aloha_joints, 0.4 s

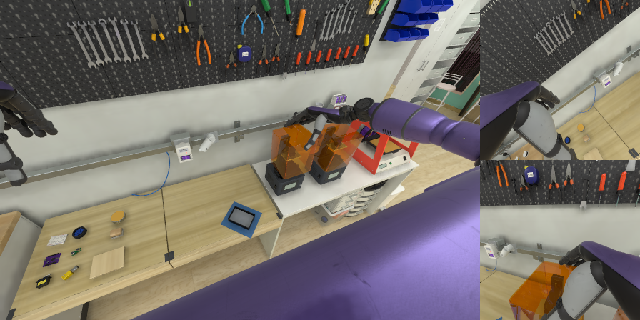R joints 44 73 -54 77 129 -39 -17, 802 -647 1161, 9 60 -79, 99 1 11, 168, tips 34 -22 214, 39 176 220, 7 186 218, -22 185 212, -53 186 177. L joints 86 57 -59 126 69 -98 62, 657 341 1466, 0 0 -100, -100 0 0, 168, tips 26 19 216, 37 -182 218, 7 -183 219, -22 -184 213, -49 -181 180. Torso joints 745. Camera 113 -30 1787, 67 -26 -69, -36 -93 0
[1.507, 0.996, -1.038, 2.208, 1.212, -1.707, 1.083, 1.00, 0.026, 0.019, 0.216, 0.037, -0.182, 0.218, 0.007, -0.183, 0.219, -0.022, -0.184, 0.213, -0.049, -0.181, 0.180, 0.767, 1.268, -0.944, 1.342, 2.250, -0.679, -0.301, 1.00, 0.034, -0.022, 0.214, 0.039, 0.176, 0.220, 0.007, 0.186, 0.218, -0.022, 0.185, 0.212, -0.053, 0.186, 0.177, 0.745]

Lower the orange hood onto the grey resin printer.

[1.507, 0.996, -1.037, 2.208, 1.212, -1.707, 1.083, 1.00, 0.026, 0.019, 0.216, 0.037, -0.182, 0.218, 0.007, -0.183, 0.219, -0.022, -0.184, 0.213, -0.049, -0.181, 0.180, 0.771, 1.289, -0.940, 1.388, 2.226, -0.658, -0.274, 0.96, 0.027, -0.001, 0.217, 0.036, 0.170, 0.222, 0.007, 0.176, 0.219, -0.021, 0.181, 0.214, -0.049, 0.180, 0.181, 0.745]
